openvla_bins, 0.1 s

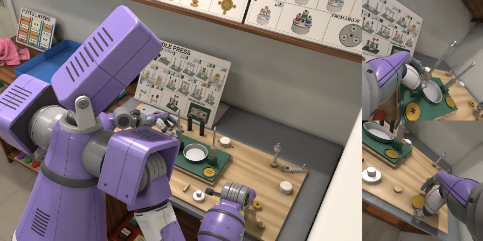R 193 300 1259, -1 76 65, 52 -55 65, 63, tips 15 8 125, 23 86 125, 6 86 125, -10 40 66. L -11 49 1445, 76 65 -5, -53 57 -63, 11, tips 15 -32 124, 24 -58 125, 7 -57 126, -10 -43 56. Base. Camera 1100, 1 -76 -65

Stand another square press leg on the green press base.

128 128 128 128 128 128 168 128 128 128 128 128 128 128 128 128 128 128 128 128 129 129 128 128 128 0 128 128 128 128 128 128 128 128 128 128 128 128 128 128 128
